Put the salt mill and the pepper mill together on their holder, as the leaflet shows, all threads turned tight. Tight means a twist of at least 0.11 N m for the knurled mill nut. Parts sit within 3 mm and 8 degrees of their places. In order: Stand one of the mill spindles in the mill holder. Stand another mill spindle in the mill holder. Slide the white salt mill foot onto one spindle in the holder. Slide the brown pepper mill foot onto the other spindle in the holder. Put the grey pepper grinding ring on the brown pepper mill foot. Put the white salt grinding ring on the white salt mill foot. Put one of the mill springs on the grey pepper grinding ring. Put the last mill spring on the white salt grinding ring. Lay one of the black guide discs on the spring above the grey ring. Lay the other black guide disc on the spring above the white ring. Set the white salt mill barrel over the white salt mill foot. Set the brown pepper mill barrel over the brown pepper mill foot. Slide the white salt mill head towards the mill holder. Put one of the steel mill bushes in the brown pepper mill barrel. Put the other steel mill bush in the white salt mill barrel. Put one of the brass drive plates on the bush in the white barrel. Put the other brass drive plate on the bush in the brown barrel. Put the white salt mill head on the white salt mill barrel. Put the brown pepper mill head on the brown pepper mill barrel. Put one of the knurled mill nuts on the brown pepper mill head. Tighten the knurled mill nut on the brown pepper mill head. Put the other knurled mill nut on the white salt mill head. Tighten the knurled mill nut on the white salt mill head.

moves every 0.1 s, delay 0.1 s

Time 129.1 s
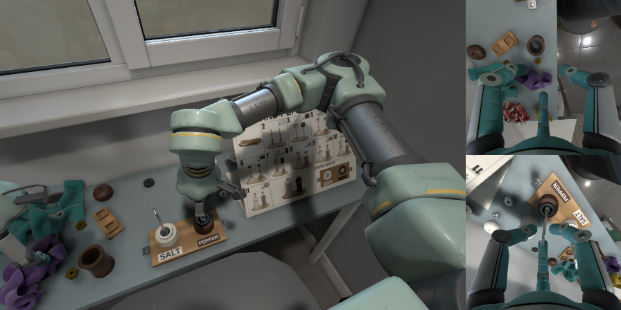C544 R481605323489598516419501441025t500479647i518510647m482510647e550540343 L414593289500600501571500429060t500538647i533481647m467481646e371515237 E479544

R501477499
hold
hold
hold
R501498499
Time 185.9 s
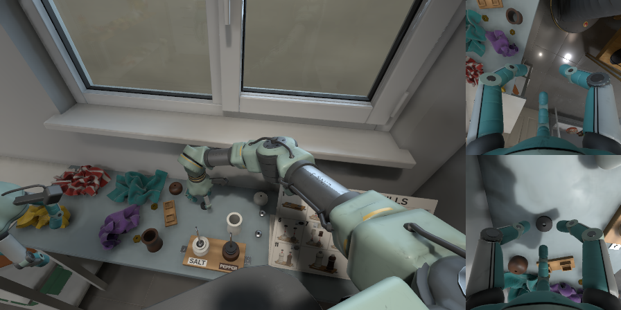C544 R473677367502600502450503414051t500467647i529517647m471517647e529589335 L414593289500600501571500429060t500538647i533481647m467481646e371515236 E479544

R501508498
hold
hold
hold
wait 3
R502506500t500503499i497498499m503498499
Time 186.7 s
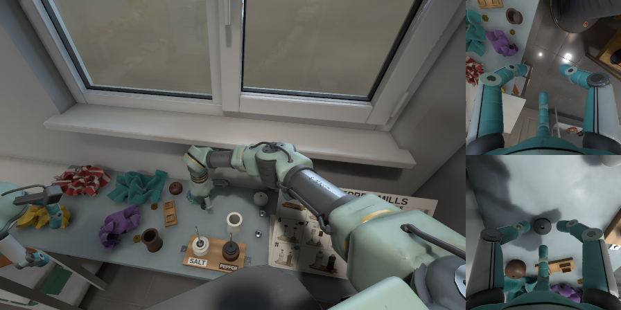C544 R472679367500600500450500414051t500467647i529517647m471517647e528590334 L414593289500600501571500429060t500538647i533481647m467481646e371515236 E479544

R502512501t500506499i492495498m507496498
R503516500t500502499i497498499m503499499
R502514499500500501500t500499500i501500500m500500501
R502509499i503502501
Rt500499501m498501501
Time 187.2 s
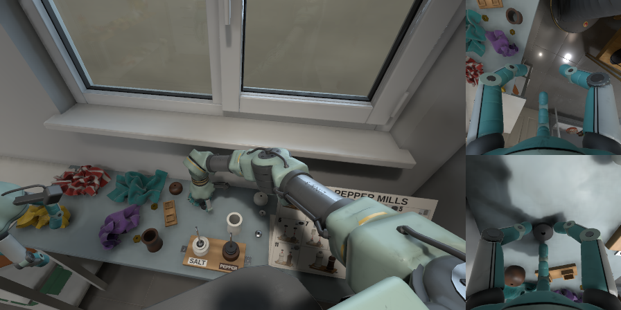C544 R473684367500600500450500414045t500469646i526515646m474515647e526594331 L414593289500600501571500429060t500538647i533481647m467481646e371515236 E479544

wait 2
Rm498501500
Ri501501500m499500500
Rt500505500i496498500m504497500
Rm504498500
Rt500505500m504498500
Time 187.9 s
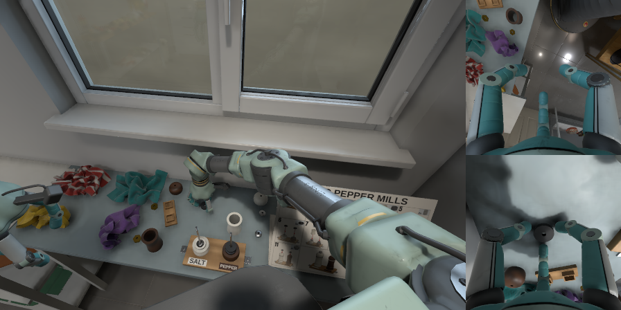C544 R473685368500600500450500414043t500470647i525515646m474515647e525594331 L414593289500600501571500429060t500538647i533481647m467481646e371515237 E479544

Rt500505500i496498500m504498500
Rt500505500i496498500m504498500
R502500497499500500500t500506500m504497500
Rt500506500i496498500m504497500
Rt500502499i499499499m501499499
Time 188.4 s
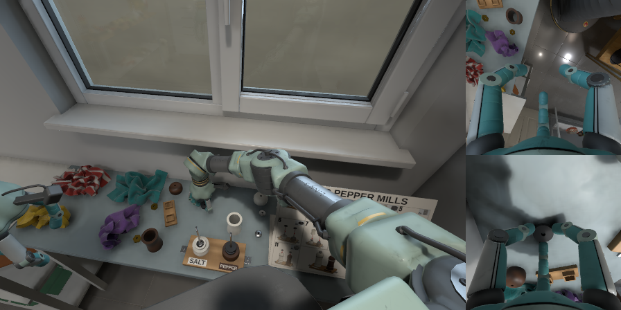C544 R473684368500600501450500414032t500476647i521512647m479512647e525594331 L414593289500600501571500429060t500538647i533481647m467481646e370515237 E479544

R501501497t500504498i495497498m505497498
Rt500508496i491494495m510494495
Ri491494496
hold
hold
R502490497
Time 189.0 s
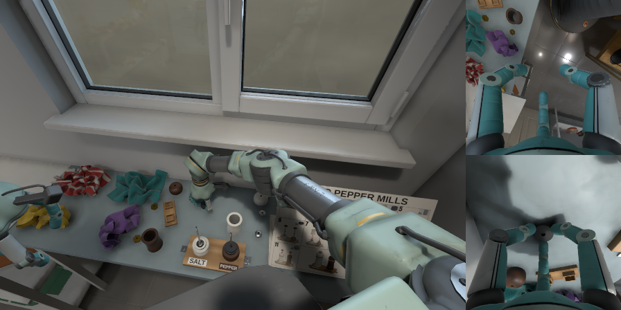C544 R473685368500600500450500414029t500477646i519512646m481511646e525594331 L414593289500600501571500429060t500538647i533481647m467481646e371515237 E479544

R501479494500501500500
R501461487500504500500
R502447476500508500500
R502440464500513500500
R502440455500516500500
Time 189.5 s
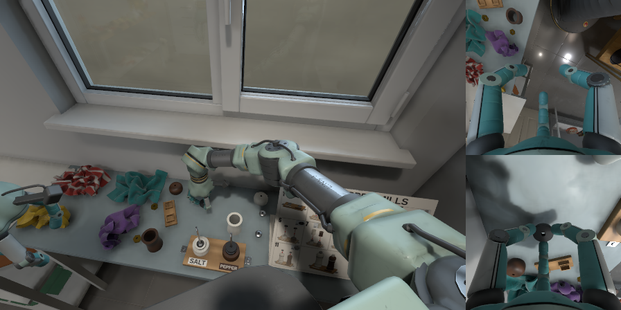C544 R473673363500600500445500416029t500477646i519512646m481511646e534585337 L414593289500600501571500429060t500538647i533481647m467481646e371515236 E479544

R501442449499518500500
R500443447499519500500
R500444446499520500500
R500445446499520500500
R501447447499520500500
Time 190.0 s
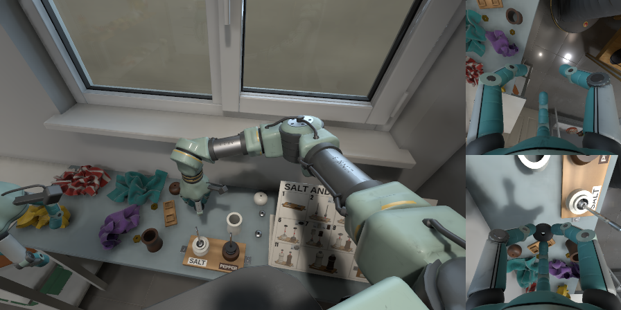C544 R472650343499600500426500433029t500477646i519512646m481511646e542574342 L414593289500600501571500429060t500538647i533481647m467481646e370515237 E479544

R501453450499518500500
R501473462500514500500
R501493476
R501504488499504500500
hold
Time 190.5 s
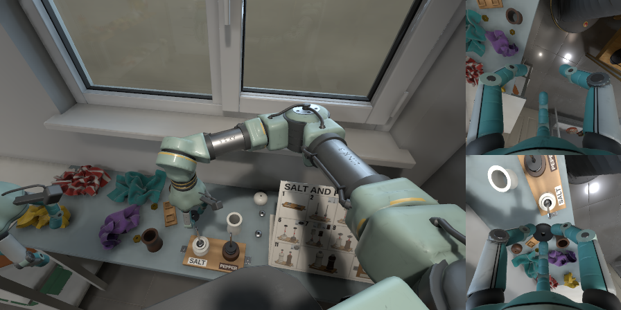C544 R472638327499600500414500450029t500477646i519512646m481511646e541571342 L414593289500600501571500429060t500538647i533481647m467481646e371515237 E479544

hold
hold
hold
R501499499
hold
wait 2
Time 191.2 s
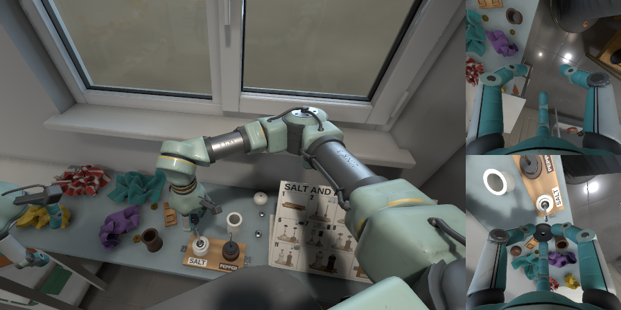C544 R472639327499600499413499450029t500477646i519512646m481511646e541572342 L414593289500600501571500429060t500538647i533481647m467481646e371515237 E479544

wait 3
R505501495
R508505491
R508510490
R507513492
R504513495
